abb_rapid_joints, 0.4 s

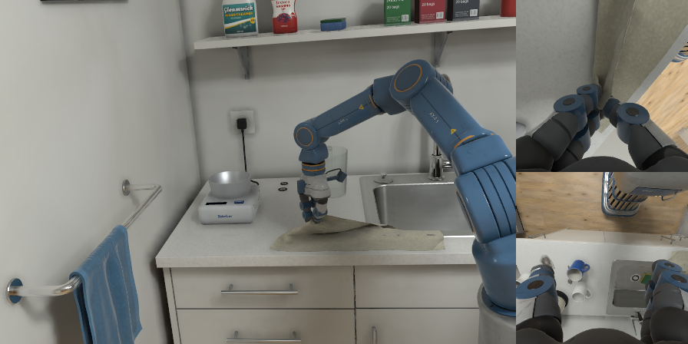R joints -21 -2 -10 105 -20 81 -75, 357 -221 1279, 0 0 -100, 0 100 0, 115, tips 0 -72 116, 15 70 117, -15 70 117. L joints -1 62 -68 73 47 61 -30, 502 485 984, 2 1 -100, -86 -51 -3, 0, tips 0 6 116, 16 -9 120, -16 -9 120. Torso joints 262. Camera -790 423 1514, 94 15 -30, 13 -99 -8
T_ROB_R: MoveAbsJ [-21.0,-1.9,-10.2,104.9,-20.2,81.4,-75.4], vmax, fine, tool0;
T_ROB_R: g_MoveTo 114.6;
T_ROB_R: Set_thumb [0.0,-71.6,115.8];
T_ROB_R: Set_index [15.3,70.5,117.4];
T_ROB_R: Set_middle [-15.3,70.5,117.4];
T_ROB_L: MoveAbsJ [-1.2,62.0,-68.4,72.6,47.4,61.4,-29.9], vmax, fine, tool0;
T_ROB_L: g_MoveTo 0.0;
T_ROB_L: Set_thumb [0.0,6.3,116.0];
T_ROB_L: Set_index [15.8,-9.0,120.0];
T_ROB_L: Set_middle [-16.1,-8.5,119.7];
Set_torso [261.6];

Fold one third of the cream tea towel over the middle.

T_ROB_L: MoveAbsJ [8.3,67.0,-67.5,51.7,47.9,67.6,-18.6], vmax, fine, tool0;
T_ROB_L: Set_thumb [0.0,0.0,111.9];
T_ROB_L: Set_index [14.7,-4.0,117.5];
T_ROB_L: Set_middle [-15.2,-3.9,117.4];
